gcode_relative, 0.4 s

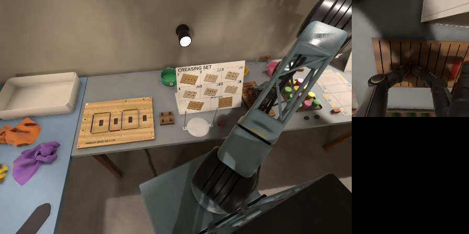R 402 -624 42, 4 -1 -100, 97 -25 4, 6, tips 0 -16 175, 30 125 157, 0 13 178, -30 124 158. Base. Head -25 56. Camera 4 173 922, 50 -23 -83, -42 -91 0

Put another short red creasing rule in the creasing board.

G91 G1 X0.0 Y0.0 Z0.0 A0.0 B0.0 C0.0 S0.0
M100 (thumb) 0.0 4.2 -0.3
M100 (middle) 0.0 -6.4 -0.4
